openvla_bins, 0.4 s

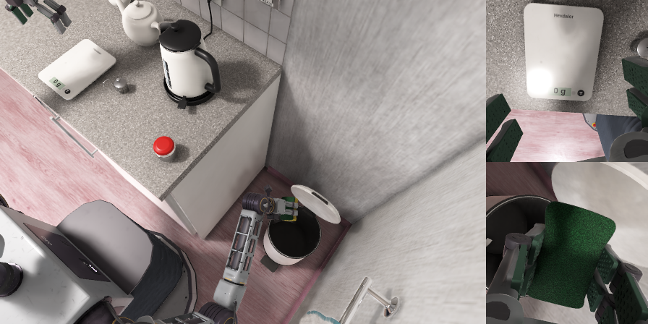R 184 194 1264, 61 21 77, 79 -8 -60, 53. L -559 -394 872, -1 40 92, 95 28 -12, 112. Camera 1765, 1 -40 -92

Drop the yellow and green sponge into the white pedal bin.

150 185 175 150 128 146 117 128 128 128 128 128 128 255
